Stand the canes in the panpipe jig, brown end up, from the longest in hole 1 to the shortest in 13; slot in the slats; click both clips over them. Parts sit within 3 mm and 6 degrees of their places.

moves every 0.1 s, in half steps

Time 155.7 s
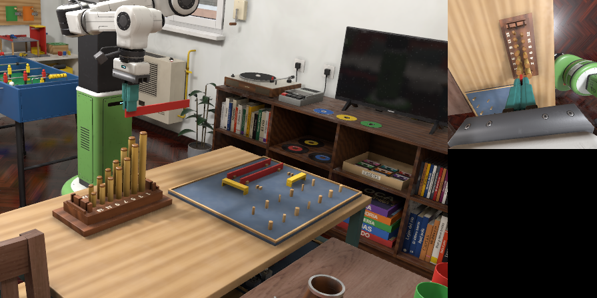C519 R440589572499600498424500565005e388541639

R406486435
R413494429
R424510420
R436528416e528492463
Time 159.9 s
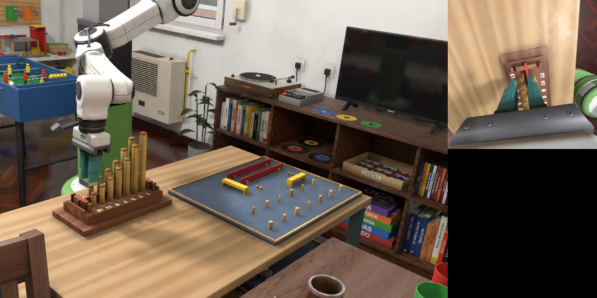C519 R425629546497600497425500566026e404558630

R587440518501500498500e494480494
R596452528
R599460537
R598470545503500499500
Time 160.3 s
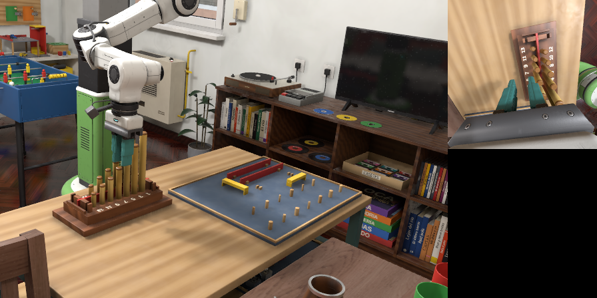C519 R445619553497600497425500566026e404556629

R596480551
R594490557e511512498
R592496562e514514496
R591502566e518522498
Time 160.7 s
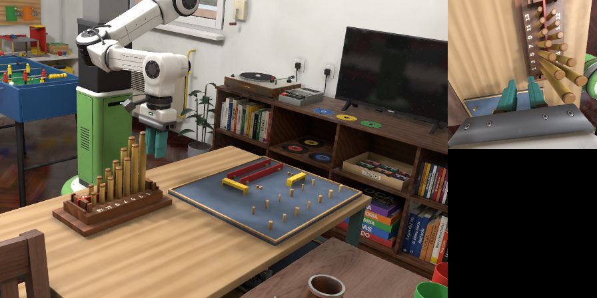C519 R462617563498600498425500566026e406559629

R588508569503500499500e522528499
R585512571e524528498
R585516571e529530497
R583518572501500498500e530532498
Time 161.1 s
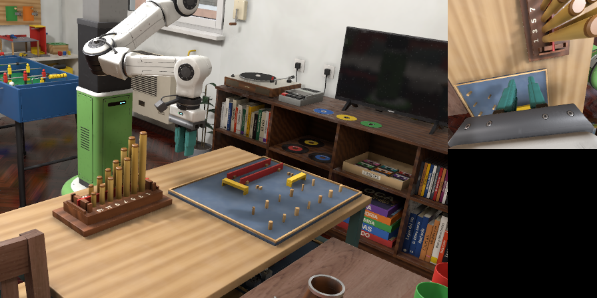C519 R483620580498600498425500566026e411565628

R580520573
R580524573
R580528573503500499500
R577530576
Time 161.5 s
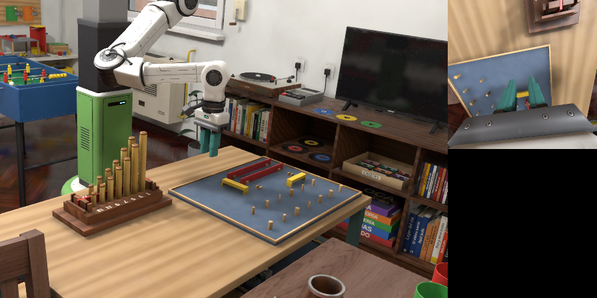C519 R500625595499600499425500566026e420572628

R575530575
R575532575
R575534575501500498500
R573536577
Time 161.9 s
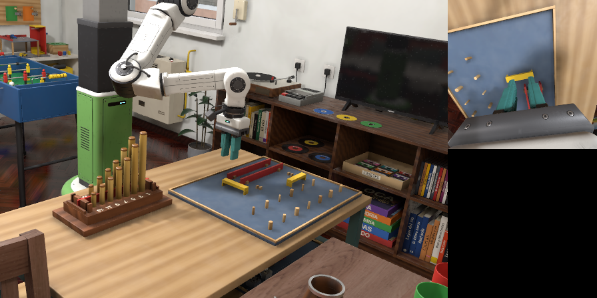C519 R516632611500600500425500566026e431580628

R569542573
R557556561
R542570544
R523564525
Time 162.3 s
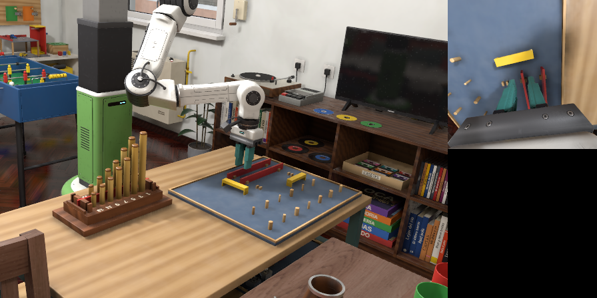C519 R526643622499600500425500566026e441587631

R507546509
R500524500
hold
hold
hold
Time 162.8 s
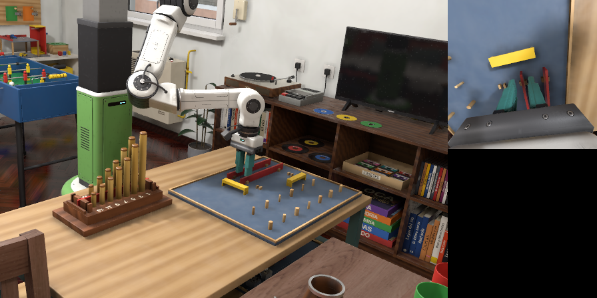C519 R527649623500600500425500566026e442589633

R501510498
R501522498501500498474
R500526500
R500520500
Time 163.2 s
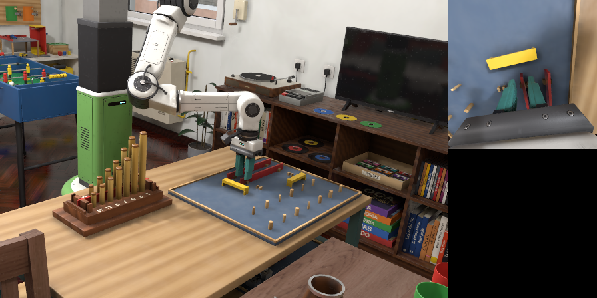C519 R527652623500600500425500566026e442590634

R500512500
hold
hold
hold
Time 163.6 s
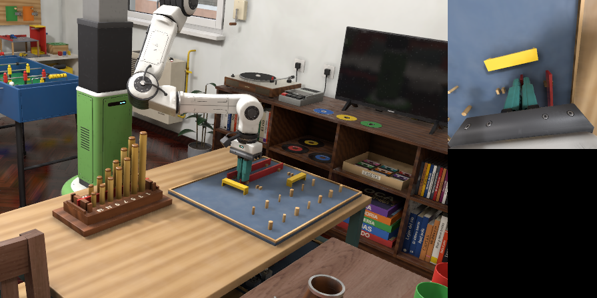C519 R527654623501600500425501566006e442590634

hold
hold
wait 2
R500480500
R500456500
